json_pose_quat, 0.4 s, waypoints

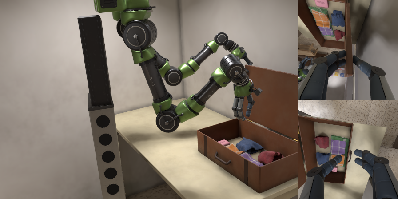R 473 -351 326, 2 -3 -100, -89 -46 -1, 30, tips 0 -24 146, 12 23 147, -12 23 147. L 703 54 402, 14 -63 -77, 97 25 -3, 9, tips 0 15 145, 12 -12 147, -12 -11 146. Base. Camera -102 -1435 815, 15 94 -31, 98 -19 -9
{"right": {"position": [0.473, -0.351, 0.326], "rotation": [0.006, 0.854, -0.520, 0.017], "gripper": 0.030, "thumb": [0.000, -0.024, 0.146], "index": [0.012, 0.023, 0.147], "middle": [-0.012, 0.023, 0.147]}, "left": {"position": [0.703, 0.054, 0.402], "rotation": [0.260, 0.570, 0.748, -0.221], "gripper": 0.009, "thumb": [0.000, 0.015, 0.145], "index": [0.012, -0.012, 0.147], "middle": [-0.012, -0.011, 0.146]}, "base": [0.000, 0.000, 0.000]}

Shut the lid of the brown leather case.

{"right": {"position": [0.481, -0.335, 0.346], "rotation": [0.013, 0.847, -0.529, 0.043], "thumb": [0.000, -0.023, 0.145], "middle": [-0.012, 0.023, 0.146]}, "left": {"position": [0.661, 0.044, 0.404], "rotation": [0.305, 0.591, 0.729, -0.162], "gripper": 0.000, "thumb": [0.000, 0.003, 0.141], "index": [0.012, -0.002, 0.142], "middle": [-0.012, -0.002, 0.142]}}
